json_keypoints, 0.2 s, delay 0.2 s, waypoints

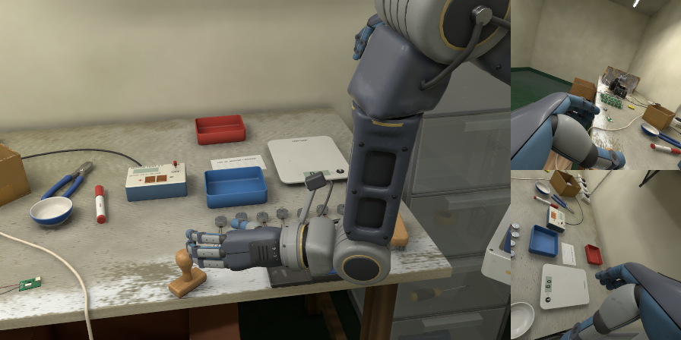R 591 -15 296, 0 0 -100, 100 0 0, 81, tips 13 -10 103, 18 89 104, 3 90 105, -11 90 102. L 625 446 147, 93 -24 -29, -28 -95 -12, 61, tips 13 -2 104, 18 -76 106, 3 -76 105, -10 -77 102. Camera 218 869 574, 54 -69 -49, -80 -60 -2
{"right": {"points": [590.8, -14.8, 415.6, 540.3, -14.9, 295.7, 640.9, -14.8, 295.5], "thumb": [12.5, -10.3, 103.3], "index": [17.8, 89.0, 104.3], "middle": [3.3, 89.6, 105.3], "ring": [-10.6, 89.9, 102.2]}, "left": {"points": [513.8, 474.4, 181.3, 614.0, 407.3, 142.3, 636.6, 485.0, 151.9], "thumb": [12.6, -2.1, 104.4], "index": [17.7, -76.0, 105.8], "middle": [3.4, -76.4, 105.3], "ring": [-10.5, -77.3, 102.3]}}

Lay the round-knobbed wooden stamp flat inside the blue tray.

{"right": {"points": [590.9, -14.8, 415.4, 540.5, -14.9, 295.4, 641.1, -14.8, 295.3]}, "left": {"points": [536.9, 466.4, 137.2, 648.9, 410.1, 118.5, 659.9, 491.3, 119.6], "thumb": [12.8, -1.7, 104.0], "index": [17.7, -76.1, 105.9], "middle": [3.4, -76.2, 105.3], "ring": [-10.5, -77.1, 102.3]}}
